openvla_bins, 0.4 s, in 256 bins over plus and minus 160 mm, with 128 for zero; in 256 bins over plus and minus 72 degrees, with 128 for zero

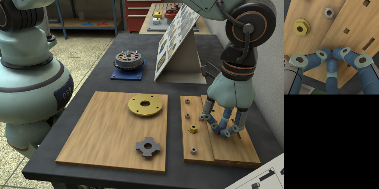R 192 81 483, 2 82 57, 99 5 -10, 4, tips 0 -9 147, 8 5 148, -10 6 148. Base. Camera 1246, -3 -82 -57

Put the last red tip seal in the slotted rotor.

128 119 122 128 127 128 0 128 126 127 129 129 127 128 128 127 128 128 128
